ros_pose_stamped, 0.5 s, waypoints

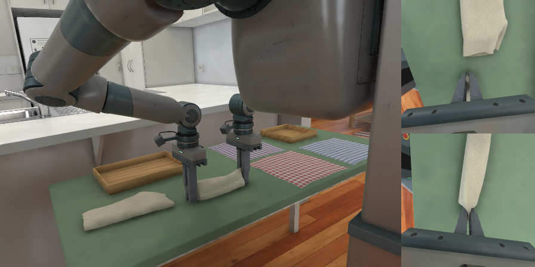R 414 -227 14, 0 0 -100, 99 -14 0, 6. L 442 -18 13, 0 0 -100, 99 -14 0, 8. Base. Camera -175 437 413, 75 -61 -25, -64 -76 -5
right_pose: {position: {x: 0.4135, y: -0.2271, z: 0.0145}, orientation: {x: -0.754, y: -0.657, z: 0.001, w: 0.002}}
right_gripper: {position: 0.0061}
left_pose: {position: {x: 0.4420, y: -0.0177, z: 0.0129}, orientation: {x: -0.755, y: -0.656, z: 0.000, w: 0.001}}
left_gripper: {position: 0.0085}
base: {forward: 0.0000, left: 0.0000, turn_left: 0.000}

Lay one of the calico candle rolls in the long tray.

right_pose: {position: {x: 0.4130, y: -0.2273, z: 0.0322}, orientation: {x: -0.754, y: -0.657, z: -0.001, w: 0.001}}
right_gripper: {position: 0.0047}
left_pose: {position: {x: 0.4421, y: -0.0174, z: 0.0323}, orientation: {x: -0.755, y: -0.656, z: -0.001, w: 0.002}}
left_gripper: {position: 0.0083}
base: {forward: 0.0000, left: 0.0002, turn_left: 0.000}
